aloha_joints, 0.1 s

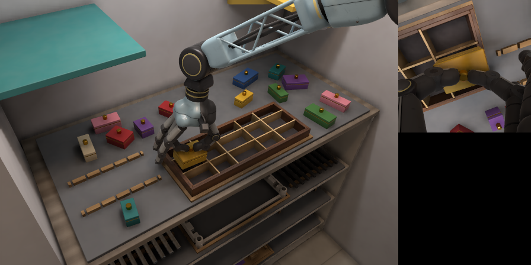R joints 8 34 16 93 1 53 -45, 765 93 105, 0 16 -99, 63 76 13, 10, tips 0 -19 158, 30 93 177, 0 14 160, -30 94 177. Torso joints 443. Camera 316 611 793, 46 -58 -67, -78 -63 0
[0.132, 0.594, 0.280, 1.627, 0.010, 0.919, -0.793, 0.06, 0.000, -0.019, 0.158, 0.030, 0.093, 0.177, 0.000, 0.014, 0.160, -0.030, 0.094, 0.177, 0.443]

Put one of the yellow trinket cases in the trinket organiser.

[0.138, 0.594, 0.283, 1.632, 0.014, 0.908, -0.799, 0.00, 0.000, -0.015, 0.156, 0.030, 0.094, 0.176, 0.000, 0.005, 0.156, -0.030, 0.095, 0.177, 0.443]
